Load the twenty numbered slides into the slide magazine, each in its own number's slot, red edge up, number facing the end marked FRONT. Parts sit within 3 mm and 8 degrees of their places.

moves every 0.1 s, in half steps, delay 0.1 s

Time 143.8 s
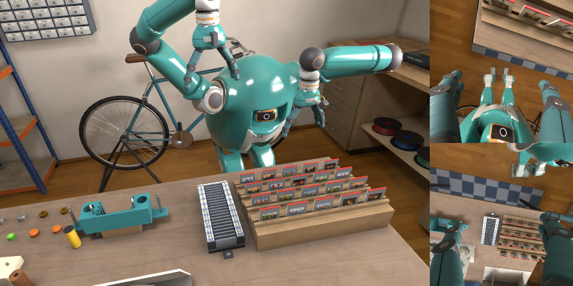C533 R493567437500600499592500540126t500425646i512574647m488574647e442546475 L568622451500600500408500460126t500575645i512426647m488426647e637574477

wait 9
L500498500t500499500i500501500m500501500
L500482500t500495500i500505500m500505500
L500462500
L500440500t500495500i500504500m500504500
L500424500t500496500i500504500m500504500
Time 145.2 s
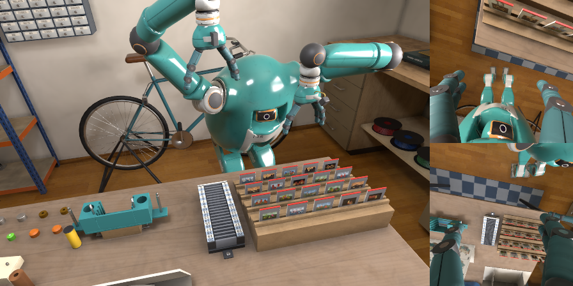C533 R493567437500600499592500540126t500425646i512574647m488574647e442546475 L568618451500600499408500460123t500571646i512431647m488430647e637572477

L500432500t500497501i500503501m500503501
L498452501t500487503i500511502m500511502
L500476500t500498501i500502501m500502501
Lt500490501i500509501m500509501
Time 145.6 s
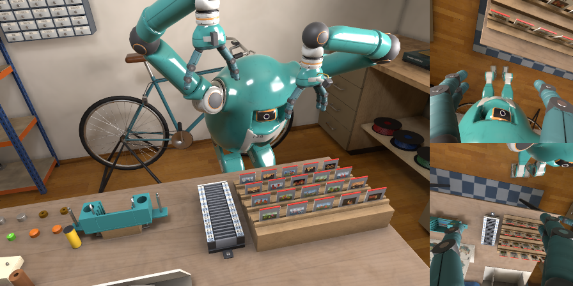C533 R493567437500600499592500540126t500425646i512574647m488574647e442546475 L568604451500600500408500460111t500564647i512436648m488436648e634566479

Lt500503499i500498499m500498499
Lt500494500i500505500m500505500
Lt500508498i500493498m500493498
Lt500507498 B501498499
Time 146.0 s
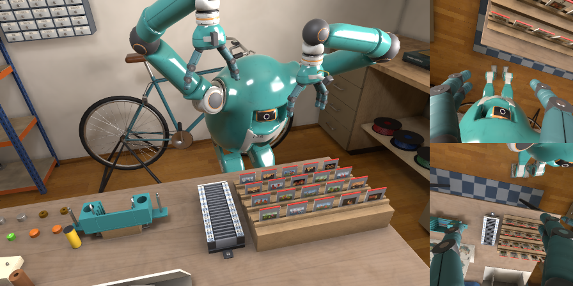C533 R493567437500600499592500540126t500425646i512574647m488574647e442546475 L568603451500600500408500460101t500559648i512441648m488441648e634566479

B502494497
B503489494
B503484492
B504480490
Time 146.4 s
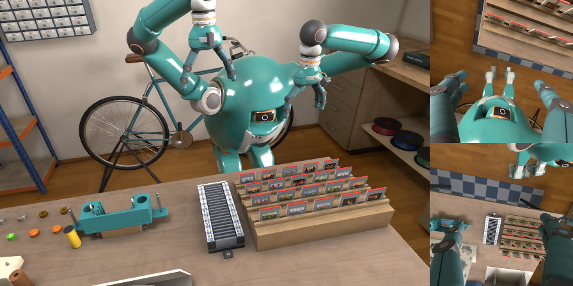C533 R490567435500600499592500539126t500425646i512574647m488574647e439546474 L565603448500600500408500461115t500566646i512434647m488434647e631566477

B506477489
B507474487
B507471485
B508468483
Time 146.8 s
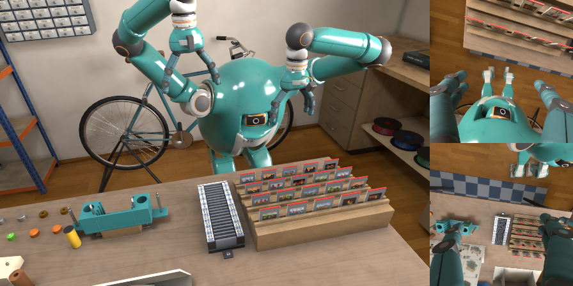C533 R477567431500600499593500536126t500425646i512574647m488574647e429546472 L553603441500600500407500464115t500567646i512434646m488434646e621566467

B509465482
B509464482
B509463482
B509462481
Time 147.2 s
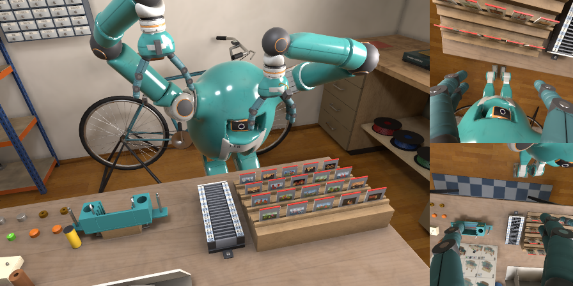C533 R458567424500600499595500530126t500425646i512574647m488574647e413546468 L535603430500600500405500470115t500567646i512434646m488434646e605566454

B509462481
B509463481
B508464482
B508466482
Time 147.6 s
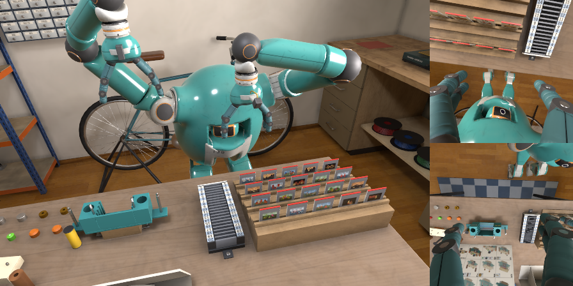C533 R438567419500600499597500525126t500425646i512574647m488574647e395546465 L514603421500600500403500475115t500567646i512434646m488434646e586566440

B508468483
B508471485
B507474487
B506477488
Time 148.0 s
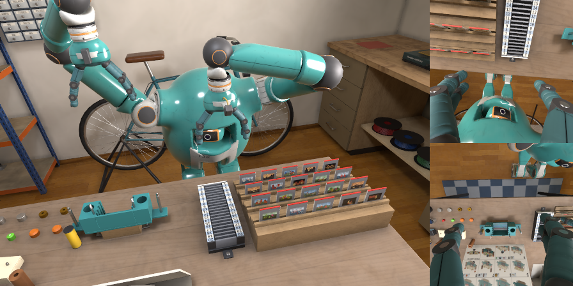C533 R421568415500600499598500520126t500425646i512574647m488574647e380546464 L497603413500600500402500480115t500567646i512434646m488434646e569566428

B504480490
B503484492
L501500502 B503489495
B502494497
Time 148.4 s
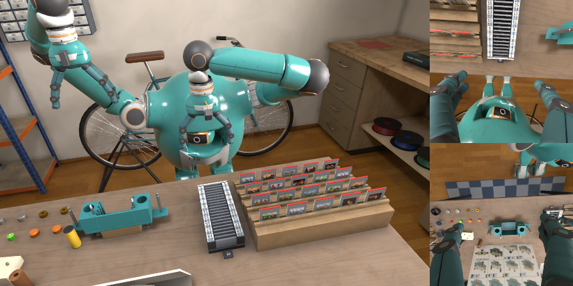C533 R411568414500600499598500517126t500425646i512574647m488574647e370546463 L487603410500600500401500483115t500567646i512434646m488434646e559566422

hold
hold
hold
hold
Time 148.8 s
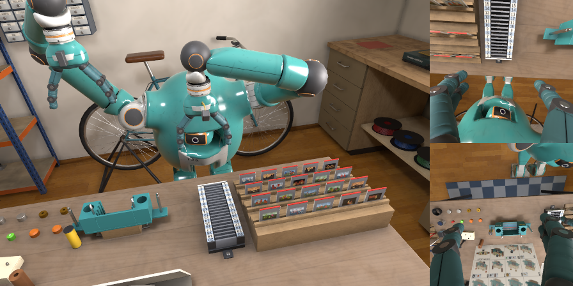C533 R410567414500600499599500517126t500425646i512574647m488574647e369546463 L486603409500600500401500483115t500567646i512434646m488434646e557566421

hold
L506496500498490501500t500493500i500505500m500505500
L514492504495480504500t500486500i500512500m500512500
L521488506495474504500t500488500i500512500m500512500
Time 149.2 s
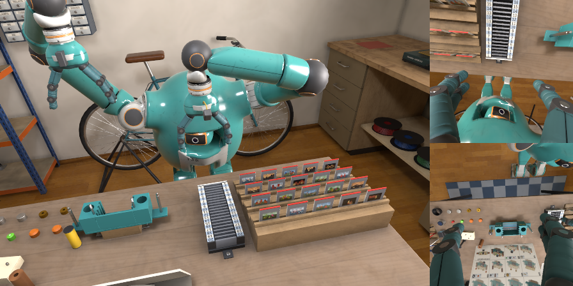C533 R410567414500600499599500517126t500425646i512574647m488574647e369546463 L487602409500600499402499478108t500563646i512437647m488437647e557566421

L526484509495472504500i500512500m500512500
L535480510494470502500t500497500i500512499m500512499
L540476510493470504500t500497500i500512495m500512495
L542476512494470505500t500494499i500510494m500510494
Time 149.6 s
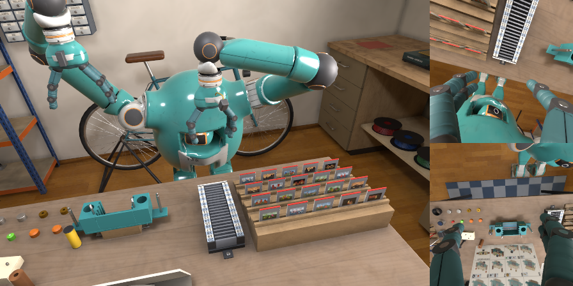C533 R410567414500600499599500517126t500425646i512574647m488574647e369546463 L493599411497600494409495458082t500553646i512453646m488453646e564563425

L543476513494468505500t500492499i500506494m500506494
L544474512493466504500t500491495
L544474512493466504500i500500499m500500499
L542474512494466505500t500494501i500505498m500505498
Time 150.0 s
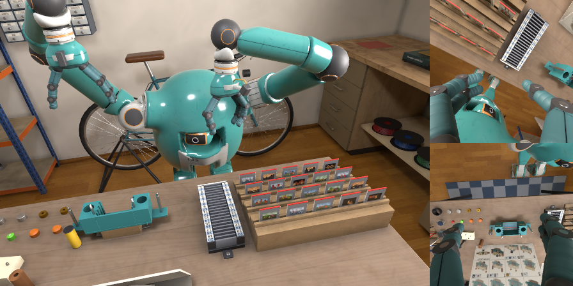C533 R410567414500600499599500517126t500425646i512574647m488574647e369546463 L503593414496599487423489437064t500543643i512462639m488462639e574560433

L542474512494464505500t500499500i500500499m500500499
L543476510494464505500t500497498i500501500m500501500
L543476510494464505500t500491496i500504499m500504499e531488542
L542474512493464504500t500499496i500499500m500499500
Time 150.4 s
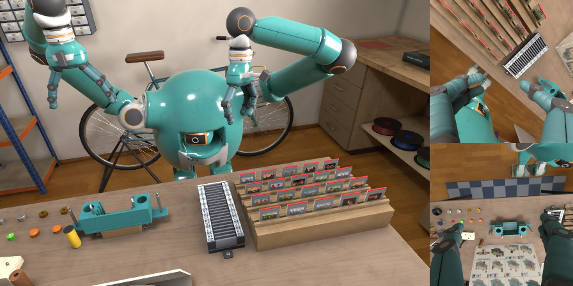C533 R410567414500600499599500517126t500425646i512574647m488574647e369546463 L512587416495598481443482420058t500539641i512464638m488464638e582559441

L543474513493464504500t500502497
L543476513494466505500
L542476512494466505500
L543474510493466504500
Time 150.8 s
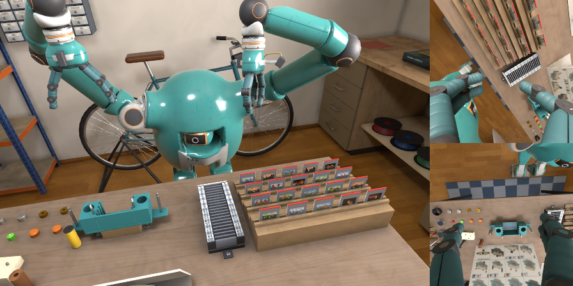C533 R410567414500600499599500517126t500425646i512574647m488574647e369547463 L522582419497597475467476409058t500538638i512463638m488463638e588557450

L543474510493468504500
L542474512494468505500
L540476510495468504500
L535480510495470504500
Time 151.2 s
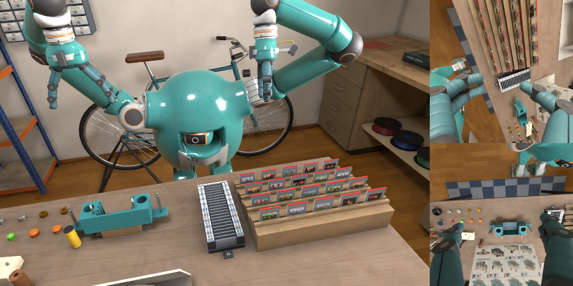C533 R410567414500600499599500517126t500425646i512574647m488574647e369547463 L531576421501595470492470405059t500539637i512463638m488463638e593557457

L528482508494472502500
L521486506494474502500
L514492504495478504500
L508496501498488501500
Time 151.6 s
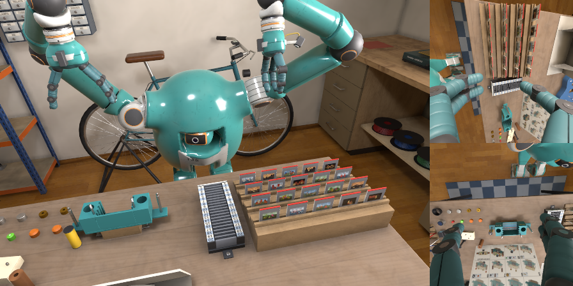C533 R410567414500600499599500517126t500425646i512574647m488574647e369547463 L537572423505594467512466407059t500539637i512463638m488463638e595557461

L503498500500496500500
hold
hold
L497508484503500500500t500495495i500508492m500508492e496498495
L493516464506500500500t500488492i500511492m500511492e491500484
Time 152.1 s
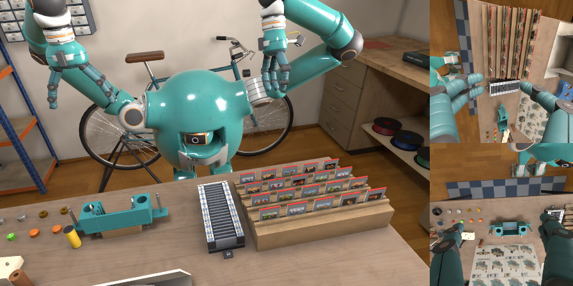C533 R410567414500600499599500517126t500425646i512574647m488574647e369547463 L538572423505594466516466407059t500539637i512463638m488463638e595557461

L488526439508500501500i500510494m500510494e485504468
L484536419510500502500i500509498m500509498e481508453
L483540409510500502500t500497499i500512500m500512500e476510447
L483540407510500502500t500498500i500510500m500510500e470512444
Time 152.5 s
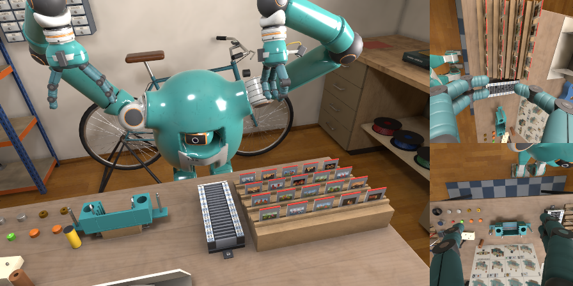C533 R410567414500600499599500517126t500425646i512574647m488574647e369546463 L535578411505596472516472405035t500527630i512475631m488475631e592557455

L482542405510500502500t500496500i500505500m500505500e466514442
L480542403510498502500t500493500i500503500m500503500e462516440
L482542405510498502500t500495500e458516441
L480542406511500504500t500496500e453518443
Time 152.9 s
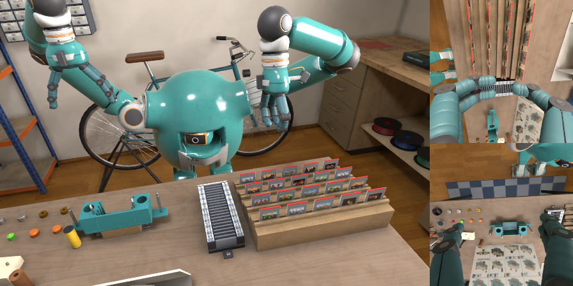C533 R410567414500600499599500517126t500425646i512574647m488574647e369546463 L532587390504598481517480403022t500523629i512484631m488484631e584560442

L482544408510500502500t500496500
L483550409510500502500t500499499i500502499m500502499
L483564422510500502500t500496498i500504498m500504498
L488576439510500502500t500499500i500501500m500501500
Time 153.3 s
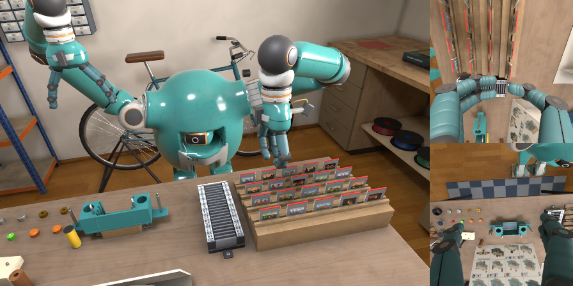C533 R410567414500600499599500517126t500425646i512574647m488574647e369546463 L528597370502599490518490402016t500518629i512485631m488485631e573565429

L493574461508500501500t500498501i500499501m500499501
L497564481507500502500i500498501m500498501
L499546493507498502500
L500530497
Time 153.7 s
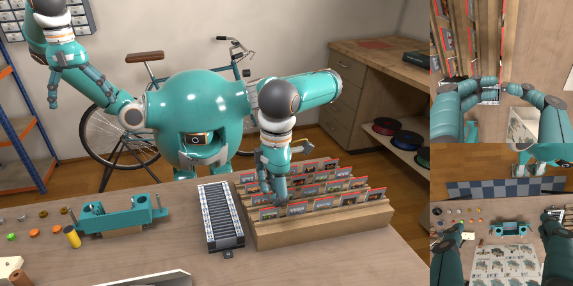C533 R410567413500600499599500517126t500425646i512574647m488574647e369546463 L526613361501600497518497402013t500516629i512486631m488486631e568573422

L500518500503500500500
L498510501
hold
L500502500
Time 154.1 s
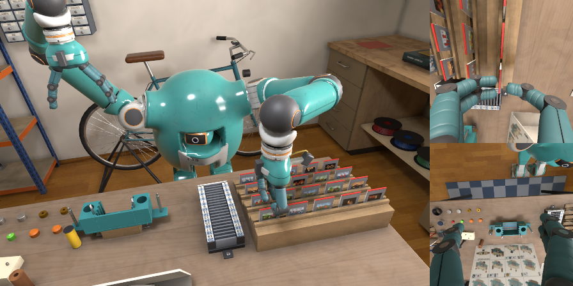C533 R410567414500600499599500517126t500425646i512574647m488574647e369546463 L526618361500600500518500402013t500516630i512485631m488485631e568575421

hold
hold
hold
L497516503500502500500t500495500i500505500m500505500
L494530505
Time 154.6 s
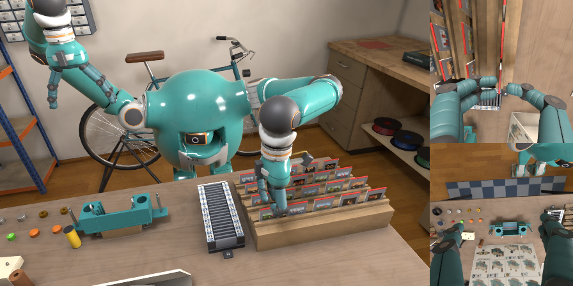C533 R410567414500600499599500517126t500425646i512574647m488574647e369546463 L526618361500600500518500402013t500516630i512485631m488485631e568576421

L497526505t500495500i500505500m500505500
L498512501t500496500i500505500m500505500
L500504500t500496500i500505500m500505500
Lt500496500i500505500m500505500
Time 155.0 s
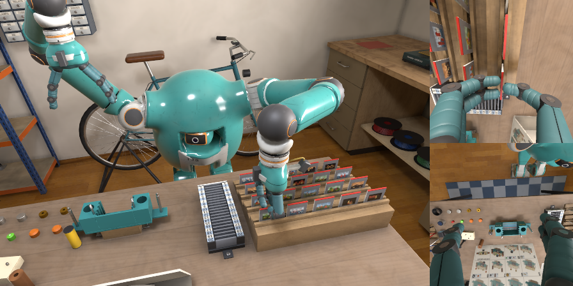C533 R410567414500600499599500517126t500425646i512574647m488574647e369546463 L525623362500600500517500402002t500510630i512491631m488491631e569578420

Lt500498497i500503498m500503498
L500498500t500493494i500506495m500506495
L500486500t500490491i500508493m500508493
L497470500t500490493i500508495m500508495
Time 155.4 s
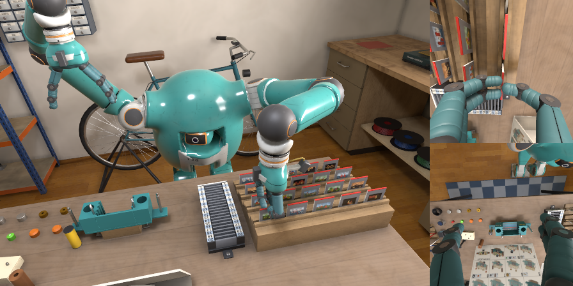C533 R410567414500600499599500517126t500425646i512574647m488574647e369546463 L525623362500600500517500402000t500509629i512494630m488494630e569578420

L479464497t500489494i500509496m500509496
L457466492
L426482487i500509495m500509495
L403500483500498500500
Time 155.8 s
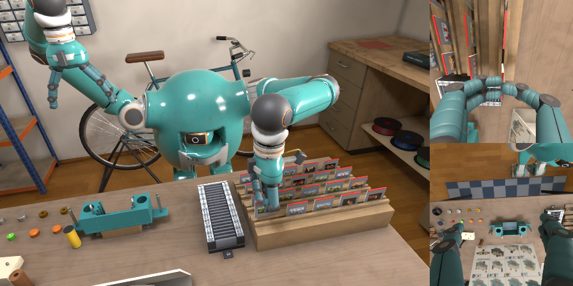C533 R410567414500600499599500517126t500425646i512574647m488574647e369546463 L521616361500600500517500402000t500508629i512494630m488494630e564575419

L402526481
L419546485
L452548491498498501500
L483538496
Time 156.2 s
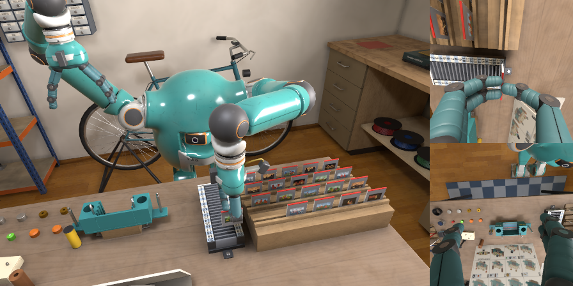C533 R410567414500600499599500517126t500425646i512574647m488574647e369546463 L501620357501600500518500402000t500508629i512494631m488494631e547577414

L497524500
L500512500
L500504500
L500502500
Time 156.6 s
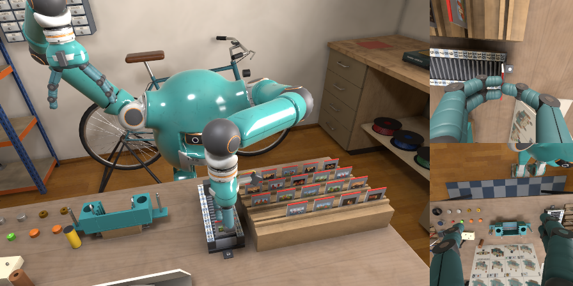C533 R410567414500600499599500517126t500425646i512574647m488574647e369546463 L499626357500600500519500402000t500508629i512494631m488494631e547580413

hold
hold
hold
L498506501500502500500e500498500
L497514503500506500500e500496500
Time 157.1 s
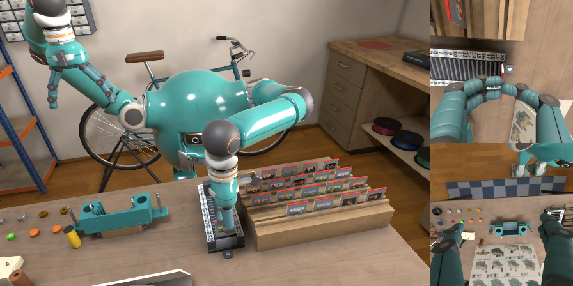C533 R410567414500600499599500517126t500425646i512574647m488574647e369546463 L499627357500600500519500402000t500508629i512494631m488494631e547580413

L498512501e503502500
L500508500
L501510502
L500512500
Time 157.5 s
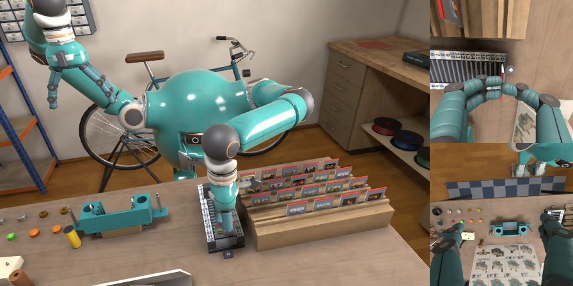C533 R410567414500600499599500517126t500425646i512574647m488574647e369547463 L498629357500600500516500401000t500508629i512494631m488494631e548580413

L500516500
L500520500
L502522499
L502522499
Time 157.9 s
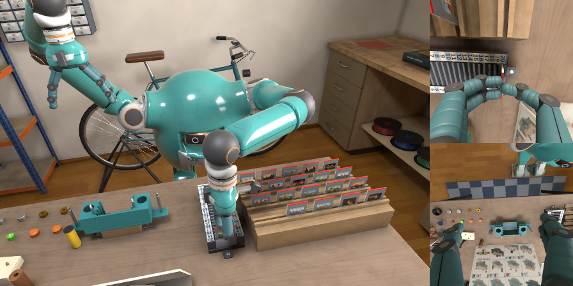C533 R410567414500600499599500517126t500425646i512574647m488574647e369547463 L498633357500600500516500401000t500508629i512494631m488494631e548582412

L500516500
L500508500
hold
hold
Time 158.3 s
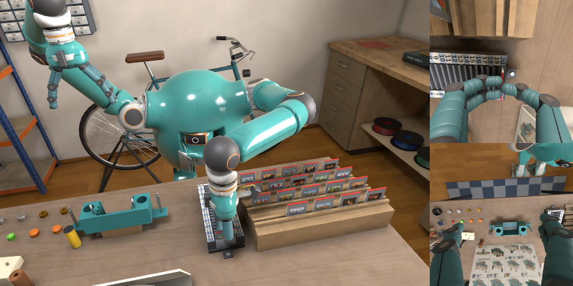C533 R410567414500600499599500517126t500425646i512574647m488574647e369547463 L499636357500600500516500401000t500508629i512494631m488494631e549583412

hold
L500502500t500495496i500505497m500505497
Lt500500499i500501500m500501500
Lt500502500i500499500m500499500
Lt500502500i500497500m500497500
L500500500t500503500i500496500m500496500
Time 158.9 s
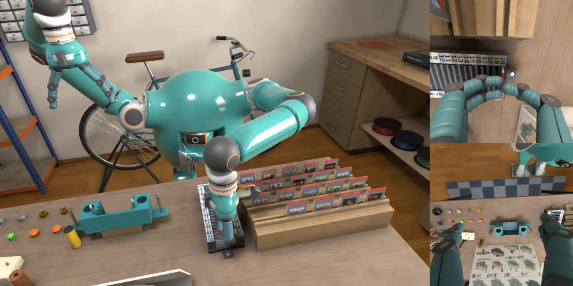C533 R410567414500600499599500517126t500425646i512574647m488574647e369546463 L499636357500600500516500401000t500510629i512493631m488493631e549583412

L500494500t500506501i500492500m500492500
L501478502t500505500i500494500m500494500
L505460506t500503500
L523442520
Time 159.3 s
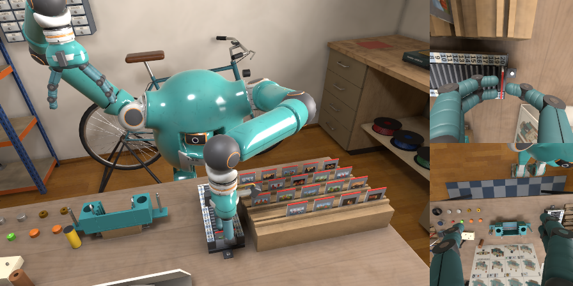C533 R410567414500600499599500517126t500425646i512574647m488574647e369547463 L499634357500600500516500401012t500515630i512486631m488486631e549582412

L543434534
L563444552
L574466565
L577486566
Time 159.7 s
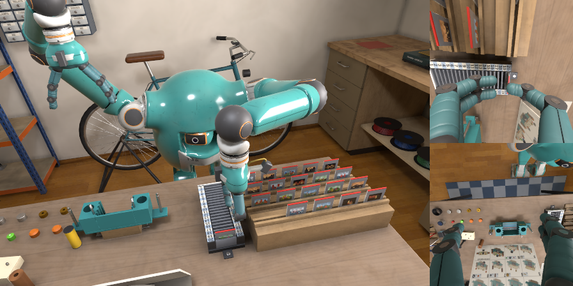C533 R410567414500600499599500517126t500425646i512574647m488574647e369547463 L507621364500600499516499401014t500516629i512485631m488485631e559576417

L569502559
L546514542
L524518522
L509514508
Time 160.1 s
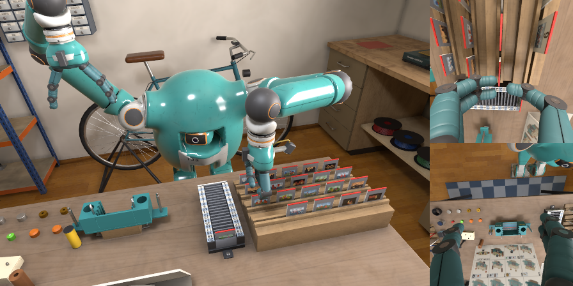C533 R410567414500600499599500517126t500425646i512574647m488574647e369547463 L521621377500600499516499401014t500516629i512485631m488485631e577575426

L503508500502498499500
L500504500
L500502500
L500502500
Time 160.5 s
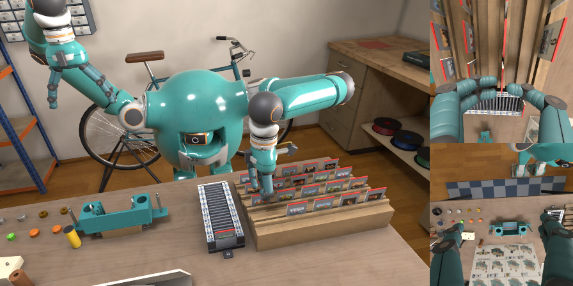C533 R410567414500600499599500517126t500425646i512574647m488574647e369547463 L522623378500600500517500401014t500516629i512485631m488485631e578576426

hold
hold
hold
L500514500t500494500i500505500m500505500
L499526498e503504500
